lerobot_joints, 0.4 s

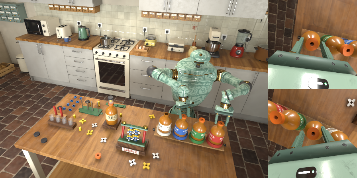R joints -38 136 57 105 121 -73 -122, 577 -209 212, 37 11 -92, 31 -95 1, 58. L joints 115 15 -90 73 -123 95 13, 651 36 209, 36 -12 -92, -31 -95 0, 58. Torso joints 226. Base. Camera 1588 -624 1106, -84 3 -54, 2 100 2
{"right_j1.pos": -38.3, "right_j2.pos": 136.4, "right_j3.pos": 57.5, "right_j4.pos": 105.3, "right_j5.pos": 120.9, "right_j6.pos": -72.7, "right_j7.pos": -121.7, "right_grip.pos": 53, "left_j1.pos": 114.9, "left_j2.pos": 14.6, "left_j3.pos": -90.0, "left_j4.pos": 73.2, "left_j5.pos": -123.1, "left_j6.pos": 94.6, "left_j7.pos": 13.4, "left_grip.pos": 52, "t1.pos": 225.9, "forward.pos": 0.0, "left.pos": 0.0, "turn_left.pos": 0.0}

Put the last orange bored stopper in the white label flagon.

{"right_j1.pos": -34.3, "right_j2.pos": 137.4, "right_j3.pos": 58.5, "right_j4.pos": 102.1, "right_j5.pos": 128.0, "right_j6.pos": -77.4, "right_j7.pos": -123.6, "right_grip.pos": 53, "left_j1.pos": 118.9, "left_j2.pos": 13.4, "left_j3.pos": -89.6, "left_j4.pos": 69.6, "left_j5.pos": -120.7, "left_j6.pos": 97.9, "left_j7.pos": 9.5, "left_grip.pos": 52, "t1.pos": 225.7, "forward.pos": 0.0, "left.pos": -0.1, "turn_left.pos": 0.0}
